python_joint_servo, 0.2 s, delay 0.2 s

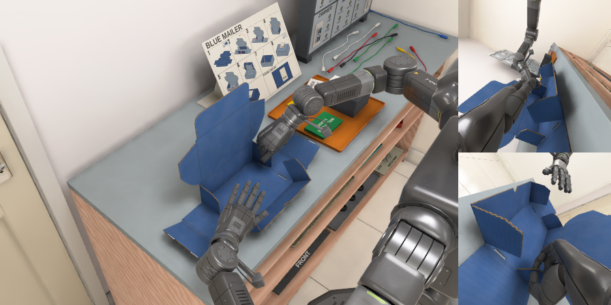R joints 83 39 -88 101 82 -45 -34, 512 -53 45, 34 -1 -94, 4 100 0, 0, tips 18 38 106, 20 52 107, 7 45 63, -10 42 56, -22 42 51. L joints 9 65 -13 115 120 -43 -89, 421 214 71, 49 -41 -77, 0 88 -47, 30, tips 55 -104 75, 27 -144 97, 4 -154 102, -18 -145 97, -39 -121 88. Torso joints 251. Base. Camera 28 738 952, 45 -56 -69, -78 -63 0
right.servo_j([1.444, 0.680, -1.533, 1.755, 1.426, -0.785, -0.588])
right.gripper.move(0.000)
right.move_thumb(0.018, 0.038, 0.106)
right.move_index(0.020, 0.052, 0.107)
right.move_middle(0.007, 0.045, 0.063)
right.move_ring(-0.010, 0.042, 0.056)
right.move_little(-0.022, 0.042, 0.051)
left.servo_j([0.161, 1.132, -0.234, 2.014, 2.101, -0.750, -1.558])
left.gripper.move(0.030)
left.move_thumb(0.055, -0.104, 0.075)
left.move_index(0.027, -0.144, 0.097)
left.move_middle(0.004, -0.154, 0.102)
left.move_ring(-0.018, -0.145, 0.097)
left.move_little(-0.039, -0.121, 0.088)
torso.move(0.251)
base.move(0.000, 0.000, 0.000)

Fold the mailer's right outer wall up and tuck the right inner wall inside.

right.servo_j([1.441, 0.678, -1.536, 1.747, 1.427, -0.784, -0.593])
right.move_thumb(0.019, 0.049, 0.100)
right.move_index(0.022, 0.041, 0.100)
right.move_ring(-0.011, 0.042, 0.056)
left.servo_j([0.202, 1.061, -0.292, 1.918, 2.088, -0.830, -1.611])
left.move_thumb(0.056, -0.104, 0.074)
left.move_index(0.027, -0.143, 0.097)
left.move_little(-0.040, -0.123, 0.085)
